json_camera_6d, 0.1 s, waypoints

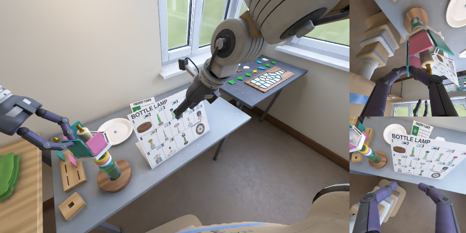R 34 -19 424, -30 43 85, 71 -50 50, 46, tips 0 -31 146, 0 31 147. L -285 66 370, 47 62 63, -6 -69 72, 0, tips 0 8 146, 0 -7 146. Base. Head -20 45. Camera 677, 0 -71 -71
{"right": {"position": [0.034, -0.019, 0.424], "rotation": [-0.639, -0.752, 0.158, 0.710, -0.499, 0.497], "gripper": 0.046, "thumb": [0.000, -0.031, 0.146], "index": [0.000, 0.031, 0.147]}, "left": {"position": [-0.285, 0.066, 0.370], "rotation": [-0.880, 0.377, 0.289, -0.059, -0.690, 0.721], "gripper": 0.000, "thumb": [0.000, 0.008, 0.146], "index": [0.000, -0.007, 0.146]}, "base": [0.000, 0.000, 0.000], "head": [-0.348, 0.784]}

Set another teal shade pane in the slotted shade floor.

{"right": {"position": [0.034, -0.019, 0.424], "rotation": [-0.633, -0.758, 0.158, 0.714, -0.493, 0.497], "gripper": 0.046, "thumb": [0.000, -0.032, 0.146], "index": [0.000, 0.032, 0.146]}, "left": {"position": [-0.284, 0.064, 0.371], "rotation": [-0.880, 0.381, 0.283, -0.065, -0.687, 0.724], "gripper": 0.001, "thumb": [0.000, -0.002, 0.140], "index": [0.000, 0.008, 0.138]}, "base": [0.000, 0.000, 0.000], "head": [-0.345, 0.784]}
